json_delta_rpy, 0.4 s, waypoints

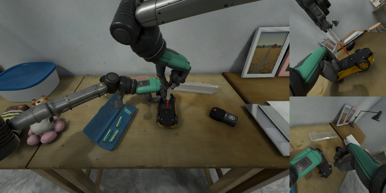R 547 -38 177, 3 -5 -100, 45 -89 6, 2, tips 15 39 124, 24 57 125, 6 54 125, -10 43 56, -22 41 52. L 607 -37 50, 11 -59 -80, -11 80 -60, 0, tips 21 -44 80, 17 -51 125, 6 -44 74, -10 -40 66, -22 -39 60. Base. Head 5 25. Camera 223 8 416, 74 7 -67, 8 -100 -2

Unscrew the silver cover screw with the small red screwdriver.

{"right": {"position": {"x": 0.5, "y": -0.2, "z": -1.5}, "rotation": {"roll": 0.0, "pitch": 0.2, "yaw": 15.7}, "grip": 0.00, "thumb": {"thumb_x": 2.2, "thumb_y": 9.4, "thumb_z": -3.0}, "index": {"index_x": -1.5, "index_y": -8.6, "index_z": -2.5}, "middle": {"middle_x": 0.3, "middle_y": -1.6, "middle_z": -0.9}, "ring": {"ring_x": -0.2, "ring_y": 0.3, "ring_z": -0.2}, "little": {"little_x": 0.4, "little_y": 0.0, "little_z": -0.1}}, "left": {"position": {"x": 0.0, "y": -0.3, "z": -1.5}, "rotation": {"roll": 0.2, "pitch": 0.0, "yaw": 0.0}, "thumb": {"thumb_x": 0.5, "thumb_y": 0.3, "thumb_z": 0.5}, "index": {"index_x": -0.9, "index_y": -2.7, "index_z": -0.2}, "middle": {"middle_x": 0.0, "middle_y": 0.0, "middle_z": -0.1}, "ring": {"ring_x": 0.0, "ring_y": 0.1, "ring_z": 0.4}, "little": {"little_x": 0.1, "little_y": 0.1, "little_z": 0.5}}, "head": {"pan": -0.2, "tilt": 0.0}}
